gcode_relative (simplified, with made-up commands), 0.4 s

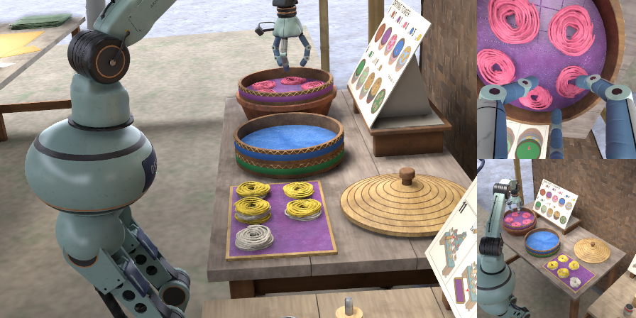R 466 418 172, 1 2 -100, 32 95 2, 63, tips 0 -39 147, 34 20 146, -35 20 147. Base. Camera 387 -1579 690, -5 92 -38, 100 2 -8

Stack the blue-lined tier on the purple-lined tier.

G91 G1 X-16.6 Y-87.6 Z11.1 A2.6 B-0.4 C-1.0 S37.7
M100 (thumb) 0.0 8.8 0.0
M100 (index) -6.5 -3.3 0.1
M100 (middle) 7.3 -4.2 0.1
